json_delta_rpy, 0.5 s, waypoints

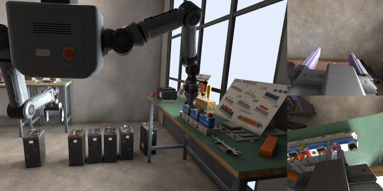R 279 -664 935, 0 0 -100, 99 14 0, 16. L 454 259 751, 0 0 -100, 0 -100 0, 94. Base. Camera -770 -295 1175, 98 -7 -19, -6 -100 3

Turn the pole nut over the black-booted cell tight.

{"right": {"position": {"x": 0.1, "y": 0.0, "z": -0.2}, "rotation": {"roll": 0.0, "pitch": 0.1, "yaw": 0.0}, "grip": 0.00}, "left": {"position": {"x": -0.2, "y": -0.3, "z": -0.2}}, "base": {"forward": 0.0, "left": -0.1, "turn_left": 0.0}}
